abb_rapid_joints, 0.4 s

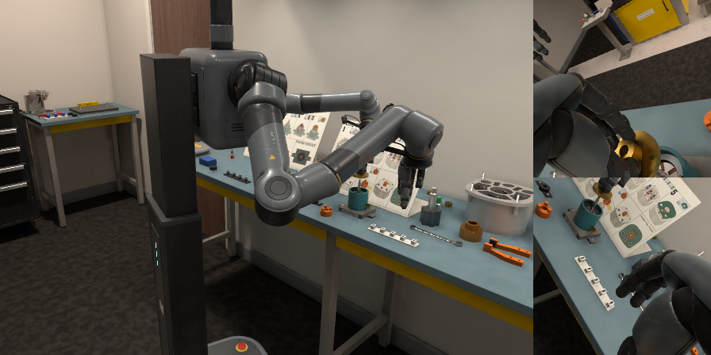R joints -21 45 28 130 79 -85 -33, 392 -385 1040, 0 1 -100, 71 71 1, 72, tips 17 2 124, 28 90 125, 6 91 125, -13 40 66. L joints 57 22 -47 71 96 -90 -79, 542 -25 986, -5 -6 -100, 62 78 -7, 15, tips 16 -28 123, 25 -60 125, 6 -59 124, -14 -42 57. Torso joints 766. Base. Camera -371 -1119 1443, 42 84 -34, 90 -44 1
T_ROB_R: MoveAbsJ [-21.2,44.7,27.8,130.5,79.0,-84.7,-33.4], vmax, fine, tool0;
T_ROB_R: g_MoveTo 71.9;
T_ROB_R: Set_thumb [16.9,2.3,123.6];
T_ROB_R: Set_index [27.5,90.5,125.0];
T_ROB_R: Set_middle [5.6,90.9,124.5];
T_ROB_R: Set_ring [-13.1,40.3,66.3];
T_ROB_L: MoveAbsJ [57.5,21.8,-47.0,70.6,96.2,-89.7,-78.6], vmax, fine, tool0;
T_ROB_L: g_MoveTo 14.9;
T_ROB_L: Set_thumb [15.9,-28.4,123.4];
T_ROB_L: Set_index [24.7,-60.4,125.1];
T_ROB_L: Set_middle [5.6,-59.2,124.2];
T_ROB_L: Set_ring [-13.5,-42.5,56.6];
Set_torso [766.4];
Set_base [0.0,0.0,0.0];

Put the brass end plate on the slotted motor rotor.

T_ROB_R: Set_thumb [17.0,2.4,123.6];
T_ROB_R: Set_index [27.1,90.7,125.0];
T_ROB_R: Set_ring [-13.2,40.2,66.4];
T_ROB_L: MoveAbsJ [57.3,21.5,-47.3,69.6,95.9,-89.6,-79.7], vmax, fine, tool0;
T_ROB_L: g_MoveTo 0.0;
T_ROB_L: Set_thumb [17.8,-44.6,118.5];
T_ROB_L: Set_index [23.7,-50.4,122.0];
T_ROB_L: Set_middle [5.6,-53.5,122.0];
T_ROB_L: Set_ring [-13.3,-41.7,57.3];
